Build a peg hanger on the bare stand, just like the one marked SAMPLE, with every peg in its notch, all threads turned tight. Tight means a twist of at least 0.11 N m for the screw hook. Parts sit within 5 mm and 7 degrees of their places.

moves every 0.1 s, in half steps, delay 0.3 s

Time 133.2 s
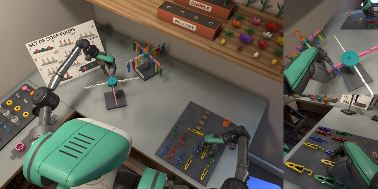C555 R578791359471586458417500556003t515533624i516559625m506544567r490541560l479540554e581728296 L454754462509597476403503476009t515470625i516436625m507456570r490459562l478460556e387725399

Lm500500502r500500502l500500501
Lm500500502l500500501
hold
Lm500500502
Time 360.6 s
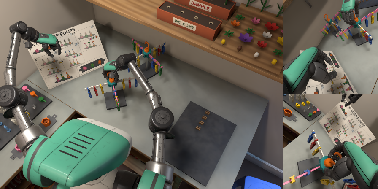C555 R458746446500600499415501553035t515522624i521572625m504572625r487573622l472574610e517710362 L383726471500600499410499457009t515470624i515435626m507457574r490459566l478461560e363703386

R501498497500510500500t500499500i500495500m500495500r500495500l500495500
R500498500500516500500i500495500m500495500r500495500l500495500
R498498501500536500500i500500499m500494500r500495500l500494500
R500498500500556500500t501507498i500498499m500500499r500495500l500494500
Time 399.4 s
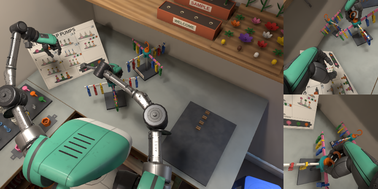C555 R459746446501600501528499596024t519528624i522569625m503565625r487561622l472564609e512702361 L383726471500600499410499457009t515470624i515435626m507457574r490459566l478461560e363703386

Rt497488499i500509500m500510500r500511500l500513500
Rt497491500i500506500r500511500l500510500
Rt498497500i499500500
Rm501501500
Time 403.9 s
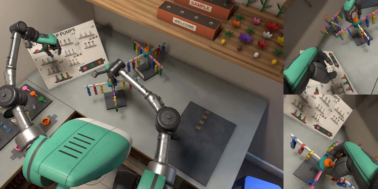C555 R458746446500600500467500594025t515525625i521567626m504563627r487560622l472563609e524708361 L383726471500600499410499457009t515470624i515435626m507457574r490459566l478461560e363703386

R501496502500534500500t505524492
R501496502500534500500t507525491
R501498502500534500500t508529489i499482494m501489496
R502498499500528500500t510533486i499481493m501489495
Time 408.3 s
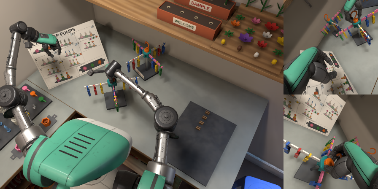C555 R458746446501600500483500598019t518530624i520565625m503564625r487559622l472561609e522706361 L383726471500600499410499457009t515470624i515435626m507457574r490459566l478461560e363703386

Ri500479492
hold
hold
Rt498532486
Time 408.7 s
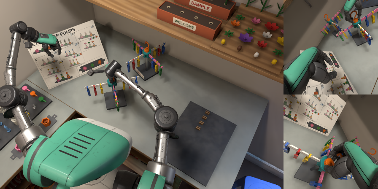C555 R458746446501600499482501598019t518530624i521565625m504564625r487559622l472561609e522706361 L383726471500600499410499457009t515470624i515435626m507457574r490459566l478461560e363703386

hold
hold
hold
hold
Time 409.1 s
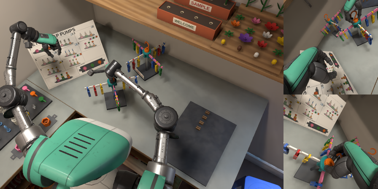C555 R458746446501600499482501598019t517530624i522565625m504564625r487559622l472561609e522706361 L383726471500600499410499457009t515470624i515435626m507457574r490459566l478461560e363703386

hold
hold
hold
hold
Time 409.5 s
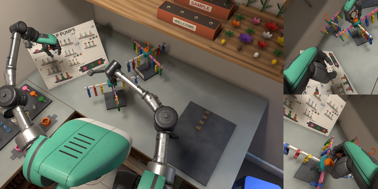C555 R458746446501600499482501598020t517530624i522565625m504564625r487559622l472561609e522706361 L383726471500600499410499457009t515470624i515435626m507457574r490459566l478461560e363703386

hold
hold
hold
Rt498531487m501486494
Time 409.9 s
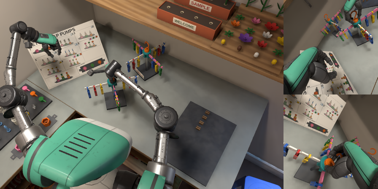C555 R458746446501600499482501598020t516530624i522565625m504565626r487559622l472561609e522706361 L383726471500600499410499457009t515470624i515435626m507457574r490459566l478461560e363703386

hold
hold
hold
hold
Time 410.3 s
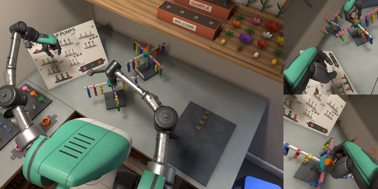C555 R458746446501600499482501598020t516530624i522565625m504565626r487559622l472561609e522706361 L383726471500600499410499457009t515470624i515435626m507457574r490459566l478461560e363703386

hold
hold
hold
hold
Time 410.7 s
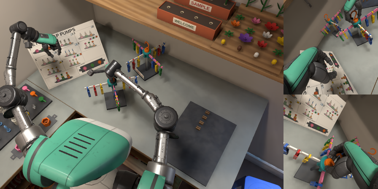C555 R458746446501600499482501598020t515530624i522564625m504565626r487559622l472561609e522706361 L383726471500600499410499457009t515470624i515435626m507457574r490459566l478461560e363703386

hold
hold
hold
hold
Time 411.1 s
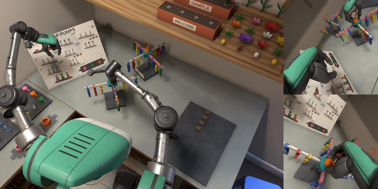C555 R458746446501600499482501598020t515530624i522564625m504565626r487559622l472561609e522706361 L383726471500600499410499457009t515470624i515435626m507457574r490459566l478461560e363703386

hold
hold
hold
hold
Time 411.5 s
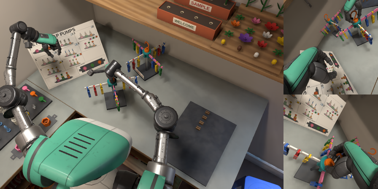C555 R458746446501600499482501598020t515530624i522564625m504565626r487559622l472561609e522706361 L383726471500600499410499457009t515470624i515435626m507457574r490459566l478461560e363703386

hold
R502500499500502500500
hold
R502498499
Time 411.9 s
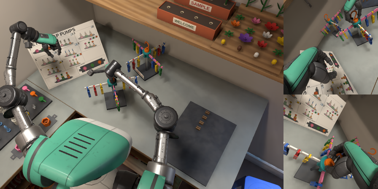C555 R458746446501600499482501598020t515530624i522564625m504565626r487559622l472561609e522706361 L383726471500600499410499457009t515470624i515435626m507457574r490459566l478461560e363703386

hold
hold
R500498500500502500500
R500498500500506500500
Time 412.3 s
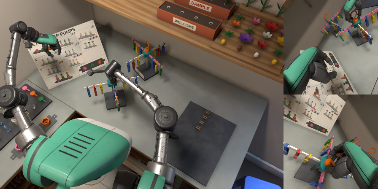C555 R458746446501600499483501599020t515530624i522564625m505565626r487559622l472561609e522706361 L383726471500600499410499457009t515470624i515435626m507457574r490459566l478461560e363703386

R500498500502508499500
R502498499502506499500
Rt502532487
hold
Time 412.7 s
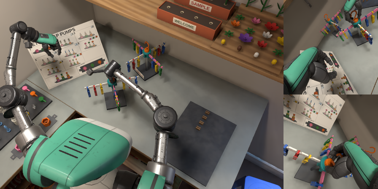C555 R458746446501600499486501599020t514530624i522564625m505565626r487559622l472561609e521706361 L383726471500600499410499457009t515470624i515435626m507457574r490459566l478461560e363703386

R502498499500500500500
hold
hold
hold
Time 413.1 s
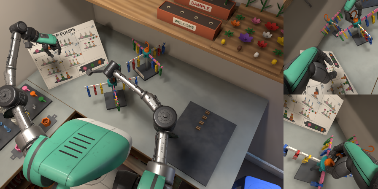C555 R458746446501600500488500599020t514530624i522564625m505565626r487559622l472561609e521706361 L383726471500600499410499457009t515470624i515435626m507457574r490459566l478461560e363703386

hold
hold
hold
hold
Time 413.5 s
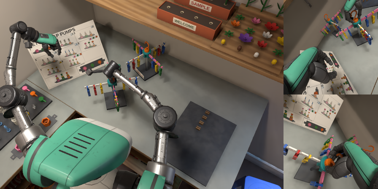C555 R458746446501600500488500599020t514530624i522564625m505565626r487559622l472561609e521706361 L383726471500600499410499457009t515470624i515435626m507457574r490459566l478461560e363703386

hold
hold
Rt503532487m500485493
hold
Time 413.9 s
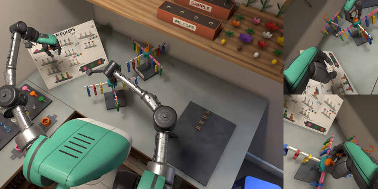C555 R458746446501600500488500599020t514530624i522564625m505565626r487559622l472561609e521706361 L383726471500600499410499457009t515470624i515435626m507457574r490459566l478461560e363703386

hold
hold
hold
R500498500500502500500
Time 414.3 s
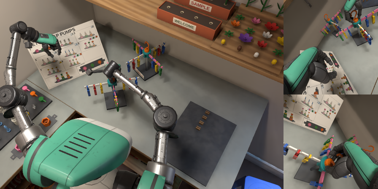C555 R458746446501600500488500599020t514530624i522564625m504565625r487559622l472561609e521706361 L383726471500600499410499457009t515470624i515435626m507457574r490459566l478461560e363703386

R500498500500504500500
R500498500500504500500
R500498500500504500500
hold
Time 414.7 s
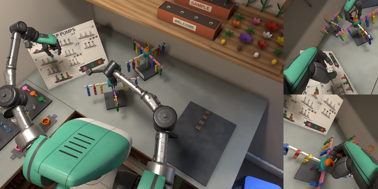C555 R458746446501600500489500599020t514530624i522564625m504565625r487559622l472561609e521706361 L383726471500600499410499457009t515470624i515435626m507457574r490459566l478461560e363703386

hold
hold
Rt503525491i498485495m501488495
Rt501509498i499495499m501496499
Rt500499500i500501500m500501500l500501500
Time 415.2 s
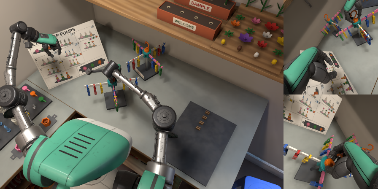C555 R458746446501600500491500600020t514530624i522564625m504565625r487559622l472561609e520706361 L383726471500600499410499457009t515470624i515435626m507457574r490459566l478461560e363703386

Rt500499500i501501500r500502500l500502500
Rt500499500i501502500m500502500r500503500l500503500
Rt500499500i500502500m500502500r500504500l500503500
Rt500494500i500505500m500506500r500507500l500507500
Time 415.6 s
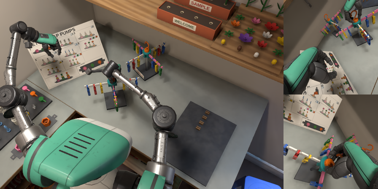C555 R458746446501600500491500600022t514528624i521565625m504566626r487559622l472561609e520706361 L383726471500600499410499457009t515470624i515435626m507457574r490459566l478461560e363703386

Rt500488500i499511500m500510500r500514500l499515500
Rr500511500l500513500
Rt501494500i499506500r500511500l501510500
hold
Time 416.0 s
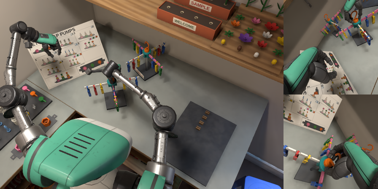C555 R458746446501600500491500600031t514524625i522569625m504570626r487565622l472567609e520706361 L383726471500600499410499457009t515470624i515435626m507457574r490459566l478461560e363703386

hold
Rt500501500
hold
hold
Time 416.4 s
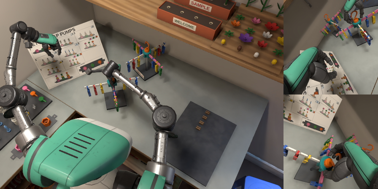C555 R458746446501600500491500600047t515516625i521577626m504577626r487577622l472580610e520706361 L383726471500600499410499457009t515470624i515435626m507457574r490459566l478461560e363703386

hold
hold
hold
hold
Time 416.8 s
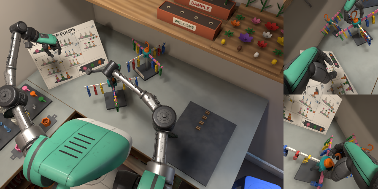C555 R458746446501600500491500600046t515516625i521577626m504578626r487578622l473580610e520706361 L383726471500600499410499457009t515470624i515435626m507457574r490459566l478461560e363703386

hold
hold
hold
hold
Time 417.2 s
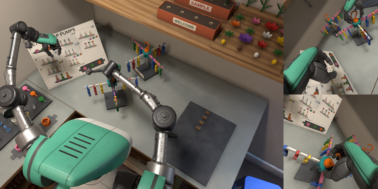C555 R458746446501600500491500600046t515516625i521577626m504578626r487578622l473580610e520706361 L383726471500600499410499457009t515470624i515435626m507457574r490459566l478461560e363703386

hold
R502494499
R504486500
R518478502
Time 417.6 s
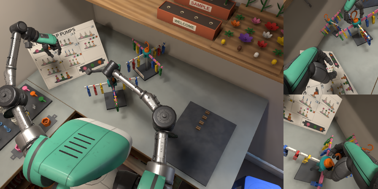C555 R458746446501600500491500600046t515516625i521577626m504578626r487578622l473580610e520706361 L383726471500600499410499457009t515470624i515435626m507457574r490459566l478461560e363703386

R531474503e519484493
R550476502
R564480498500502500500
R580488485500506500500
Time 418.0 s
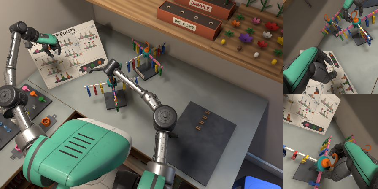C555 R460743446501600500491500600046t515516625i521577626m504578626r487578622l473580610e521705361 L383726471500600499410499457009t515470624i515435626m507457574r490459566l478461560e363703386

R591492470500508500500
R604494454500510500500e599494456
R611496443500512500500e600492447
R613496438498514501500e598496437
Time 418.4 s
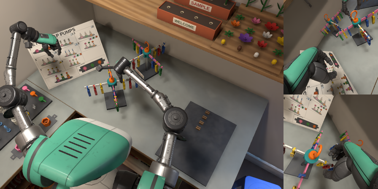C555 R474740445501600500493500600046t515516625i521577626m504578626r487578622l473580610e530703358 L383726471500600499410499457009t515470624i515435626m507457574r490459566l478461560e363703386

R611498438498514501500e590504434
R607498440498512501500e580506431
R601500445497512499500e570508431
R574498460499508498500e545502450
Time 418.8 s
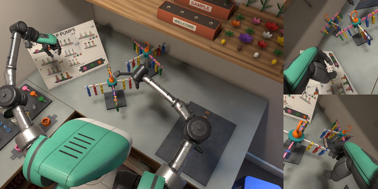C555 R496739433500600500502500600046t515516625i521577626m504578626r487578622l473580610e551702348 L383725471500600499410499457009t515470624i515435626m507457574r490459566l478461560e363703386

R544498476499506498500
R515500490
R504500499
R500500500
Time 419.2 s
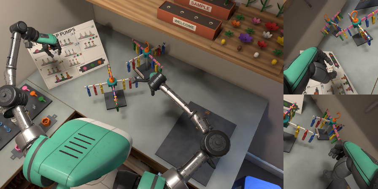C555 R514739424500600500509500600046t515516625i521577626m504578626r487578622l473580610e565704334 L383725471500600499410499457009t515470624i515435626m507457574r490459566l478461560e363703386

hold
hold
hold
hold
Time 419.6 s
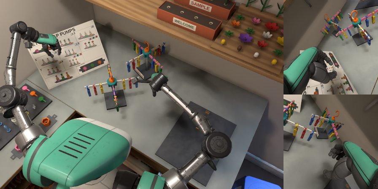C555 R515739423501600499510500599046t515516625i521577626m504578626r487578622l473580610e566704333 L383726471500600499410499457009t515470624i515435626m507457574r490459566l478461560e363703386

hold
hold
hold
hold
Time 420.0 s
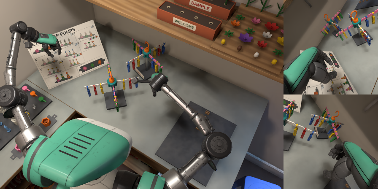C555 R515739423501600500510500599046t515516625i521577626m504578626r487578622l473580610e566704333 L383726471500600499410499457009t515470624i515435626m507457574r490459566l478461560e363703386

hold
hold
hold
hold
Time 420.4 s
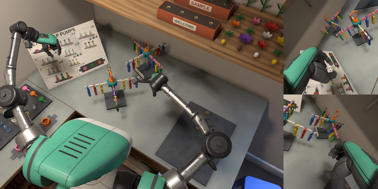C555 R515739423501600500510500599046t515516625i521577626m504578626r487578622l473580610e566704333 L383726471500600499410499457009t515470624i515435626m507457574r490459566l478461560e363703386

done
